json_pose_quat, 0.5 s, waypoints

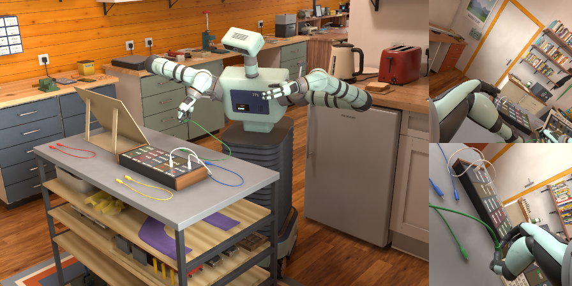R 493 -190 133, -9 -26 -96, 94 -34 1, 2, tips 15 28 90, 15 48 92, 5 36 54. L 515 188 300, -3 -98 -17, -99 1 13, 81, tips 13 10 103, 18 -89 104, 3 -89 105. Base. Camera 2206 635 748, -87 -35 -35, -36 93 -4
{"right": {"position": [0.493, -0.190, 0.133], "rotation": [0.080, 0.812, 0.568, -0.110], "gripper": 0.002, "thumb": [0.015, 0.028, 0.090], "index": [0.015, 0.048, 0.092], "middle": [0.005, 0.036, 0.054]}, "left": {"position": [0.515, 0.188, 0.300], "rotation": [0.489, 0.569, -0.513, 0.417], "gripper": 0.081, "thumb": [0.013, 0.010, 0.103], "index": [0.018, -0.089, 0.104], "middle": [0.003, -0.089, 0.105]}, "base": [0.000, 0.000, 0.000]}

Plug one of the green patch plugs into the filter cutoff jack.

{"right": {"position": [0.553, -0.206, 0.173], "rotation": [-0.023, 0.847, 0.530, 0.042], "gripper": 0.000, "thumb": [0.016, 0.040, 0.084], "index": [0.017, 0.037, 0.086], "middle": [0.005, 0.037, 0.052]}, "left": {"position": [0.515, 0.188, 0.301]}}
